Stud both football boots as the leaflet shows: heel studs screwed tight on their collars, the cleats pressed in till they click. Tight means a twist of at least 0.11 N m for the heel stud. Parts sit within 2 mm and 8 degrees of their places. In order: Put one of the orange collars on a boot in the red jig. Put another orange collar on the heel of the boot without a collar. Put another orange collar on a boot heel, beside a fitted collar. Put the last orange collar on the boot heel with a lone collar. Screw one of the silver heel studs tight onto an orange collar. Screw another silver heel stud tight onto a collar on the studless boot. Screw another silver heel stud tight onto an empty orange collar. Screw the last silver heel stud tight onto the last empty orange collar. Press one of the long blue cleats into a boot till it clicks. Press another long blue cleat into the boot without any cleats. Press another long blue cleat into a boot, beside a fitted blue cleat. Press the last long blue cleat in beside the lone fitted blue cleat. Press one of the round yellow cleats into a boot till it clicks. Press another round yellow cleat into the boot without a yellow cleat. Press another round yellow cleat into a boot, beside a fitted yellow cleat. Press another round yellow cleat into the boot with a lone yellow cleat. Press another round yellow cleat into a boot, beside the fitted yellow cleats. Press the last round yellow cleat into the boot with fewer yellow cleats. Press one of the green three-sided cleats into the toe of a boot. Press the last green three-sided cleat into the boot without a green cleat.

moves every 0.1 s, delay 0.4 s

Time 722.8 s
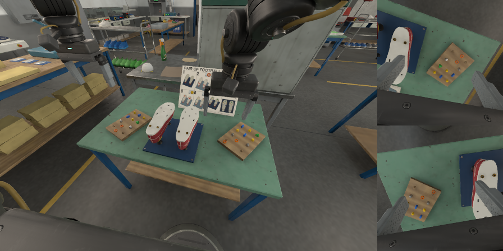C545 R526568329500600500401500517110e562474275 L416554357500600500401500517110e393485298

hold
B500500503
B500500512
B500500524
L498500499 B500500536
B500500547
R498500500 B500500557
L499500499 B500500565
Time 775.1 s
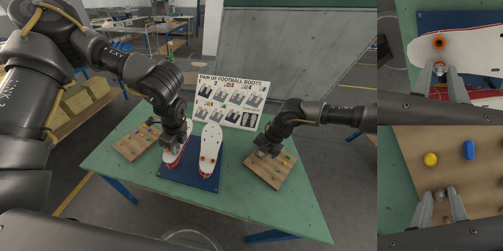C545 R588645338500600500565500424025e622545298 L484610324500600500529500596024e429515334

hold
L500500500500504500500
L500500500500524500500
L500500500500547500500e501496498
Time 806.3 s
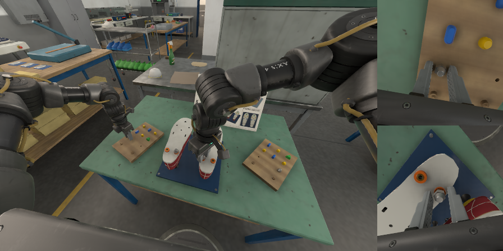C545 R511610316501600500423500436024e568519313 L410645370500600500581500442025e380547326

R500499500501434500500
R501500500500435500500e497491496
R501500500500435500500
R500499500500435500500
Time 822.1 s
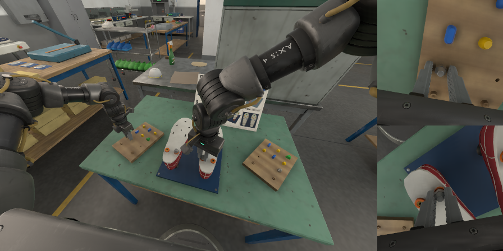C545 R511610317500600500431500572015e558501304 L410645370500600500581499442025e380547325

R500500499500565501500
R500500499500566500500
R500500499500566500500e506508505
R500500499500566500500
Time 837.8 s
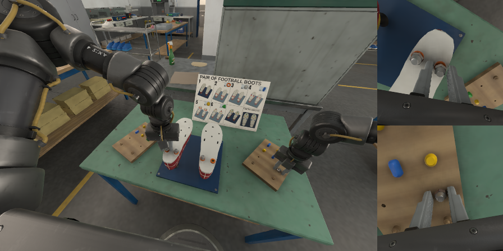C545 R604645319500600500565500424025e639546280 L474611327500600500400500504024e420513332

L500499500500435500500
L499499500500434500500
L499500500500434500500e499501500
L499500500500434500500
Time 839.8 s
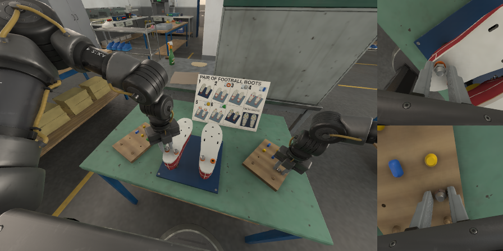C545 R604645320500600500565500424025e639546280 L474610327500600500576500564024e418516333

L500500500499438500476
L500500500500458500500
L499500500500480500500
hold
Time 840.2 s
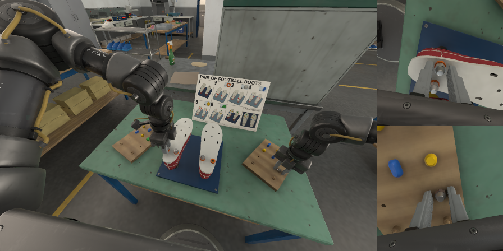C545 R604645319500600500565500424025e639546280 L474610327500600500500500600024e419516333

L500500500500504500500
L500500500500525500500e502496499
L500500500500547500500
L500500500500561500500
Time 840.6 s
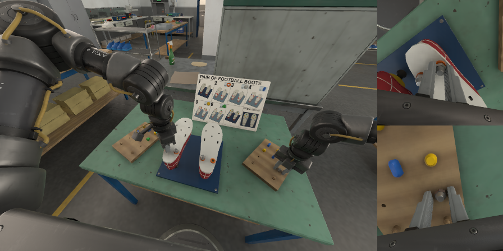C545 R604645320500600500565500424025e639546280 L474610327500600500453500588015e418516333

L500500500500566500500e501498499
L500500500501566500500
L500500500501565500500
L500500500500566500500e500499500
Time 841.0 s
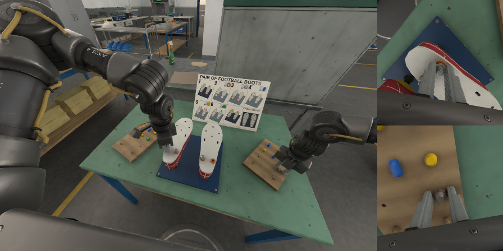C545 R604645320500600500565500424025e639546280 L474610327500600500491500600015e418516333

L500500500500565500500
L500500500500566500500e501496499
L500500500500565500500
L500500500500566500500
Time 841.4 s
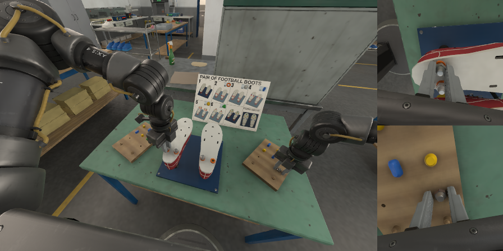C545 R604645320500600500565500424025e639546280 L474610327500600500571500571015e419515333

L500500500500566500500e500498499
L500500500500566500500
L500500500500566500500
L500500500500565500500e500497499
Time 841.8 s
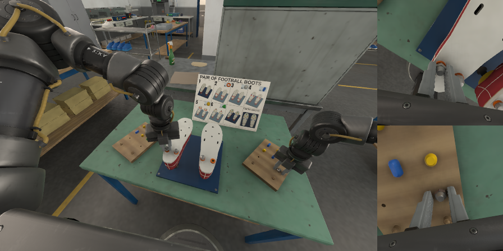C545 R604645320500600500565500424025e639546280 L474610327500600500600500492015e419515332

L500500500500565500500
L500500500500565500500
L500500500500566500500e500498499
L500500500500566499500
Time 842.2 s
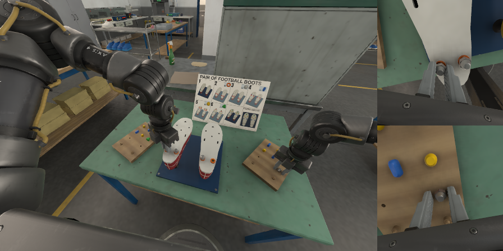C545 R604645319500600500565500424025e639546280 L474610327500600500557500418015e419514332

L500500500500566500500
L500500500500566500500e501498499
L500500500500566500500
L500500500500566500500
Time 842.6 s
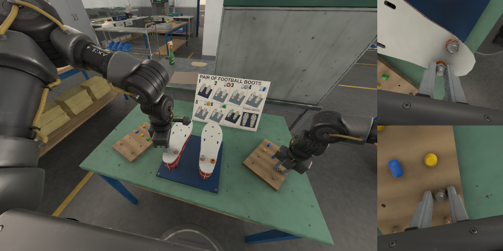C545 R604645319500600500565500424025e639546280 L474610327500600500475500403015e420513332

L500500500500562500500e501498499
L500500500500542500500
L500500500500519500500
hold
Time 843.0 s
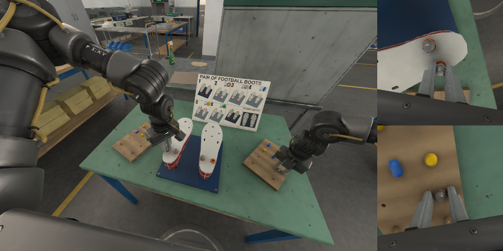C545 R604645320500600500565500424025e639546280 L474610327500600500410500457015e420513331

hold
hold
L500500500500500500510
L500500500500500500509
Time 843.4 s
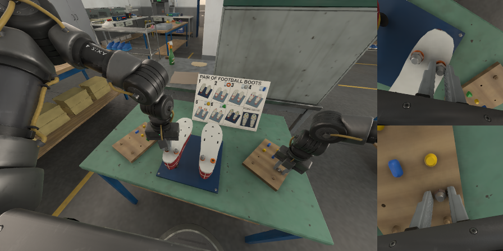C545 R604645320500600500565500424025e639546280 L474610327500600500400500504015e420512331

hold
hold
L500500500500487500500
L500500500500464500500
L500500500500444500500e499501501
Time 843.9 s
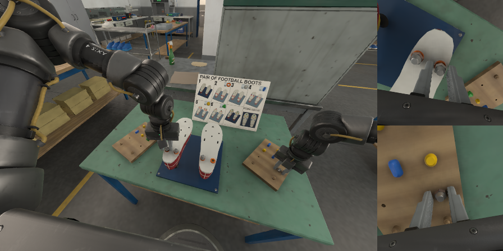C545 R604645319500600500565500424025e639546280 L474610327500600500400500504024e420512331

L500500499500436500500
L499500499500434500500
L500500499500435500500e499502501
L499500500500434500500
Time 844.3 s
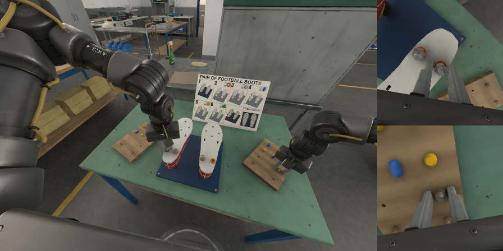C545 R604645319500600500565500424025e639546280 L474610327500600500406500466024e420513331

L500500500500434500500e500499500
L500500500500434500500
L500499500500434500500
L500500500500434500500e499501500
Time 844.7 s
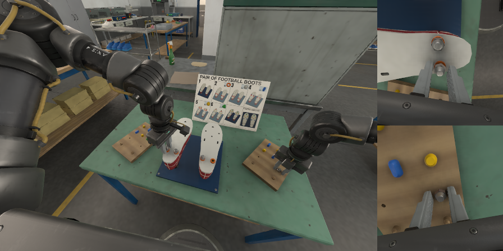C545 R604645319500600500565500424025e639546280 L474610327500600500466500406024e419514332

L500500500500434500500
L500500500500434500500
L500499500500434500500e499502501
L500500500500434500500
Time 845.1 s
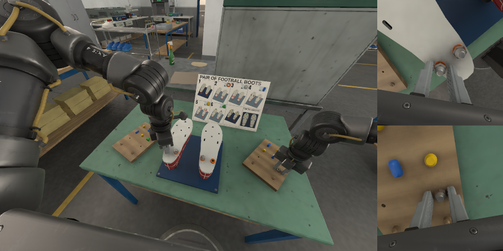C545 R604645320500600500565500424025e639546280 L474610327500600500550500414024e419514332

L500500500500434500500e501500500
L500500500500435500500
L500500500500435500500
L500500500500434500500e500501501
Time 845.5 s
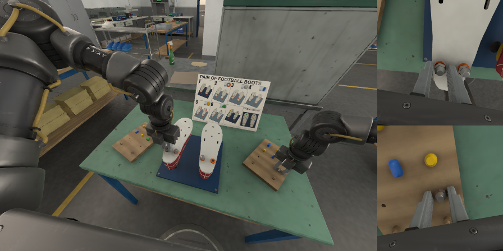C545 R604645320500600500565500424025e639546280 L474610327500600500599500483024e419515332

L500500500500434500500
L500500500500435500500
L500500499499435500500e500501500
L500500500499434500500
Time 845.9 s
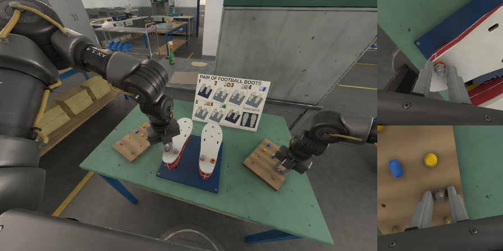C545 R604645319500600500565500424025e639546280 L474610327500600500576500565024e419516333

L499500500500434500500
L500500499500448500476
L500500499500470500500
L500500500
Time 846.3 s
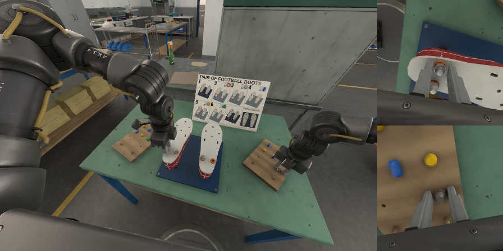C545 R604645319500600500565500424025e639546280 L474610327500600500499500600024e419516333

hold
L500500500500513500500e500496499
L500500500500537500500
L500500500500556500500
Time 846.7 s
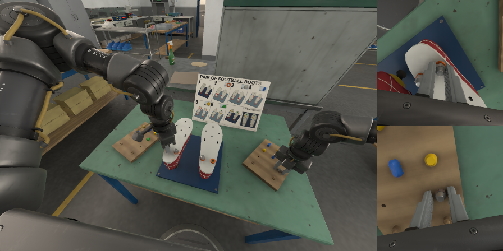C545 R604645319500600500565500424025e639546280 L474610327500600500453500588015e418517333

L500500500500564500500e500498499
L500500500500565500500
L500500500500566500500
L500500500500566500500e501498499
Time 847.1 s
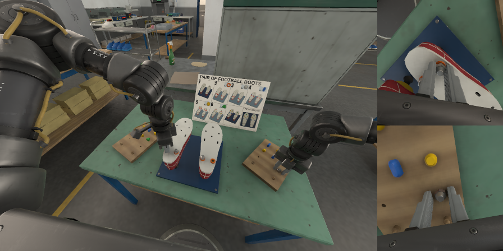C545 R604645320500600500565500424025e639546280 L474610327500600500491500600015e419516333

L500500500500566500500
L500500500500565500500
L500500500500565500500e500498499
L500500500500566500500
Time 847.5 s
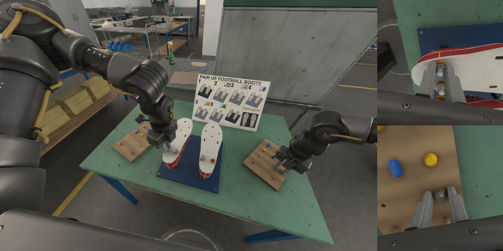C545 R604645320500600500565500424025e639546280 L474610327500600500571500570015e419516333

L500500500500565500500
L500500500500566499500e500497499
L500500500500566499500
L500500500500565500500
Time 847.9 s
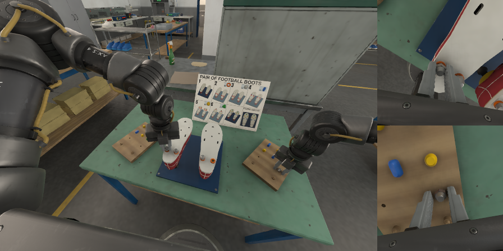C545 R604645320500600500565500424025e639546280 L474610327500600500600500492015e419515332

L500500500500566500500
L500500500500565500500e500498499
L500500500500566500500
L500500500500566500500
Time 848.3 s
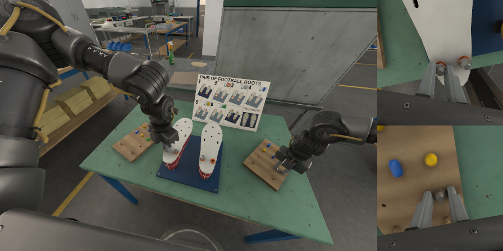C545 R604645320500600500565500424025e639546280 L474611327500600500557500418015e419514332

L500500500500566499500e499496498
L500500500500565500500
L500500500500566500500
L500500500500566500500
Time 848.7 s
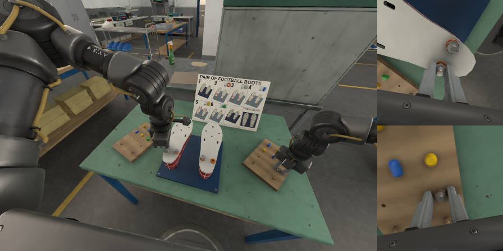C545 R604645320500600500565500424025e639546280 L474610327500600500474500403015e420514332

L500500500500566500500
L500500500500552500510e501497499
L500500500500530500509
hold
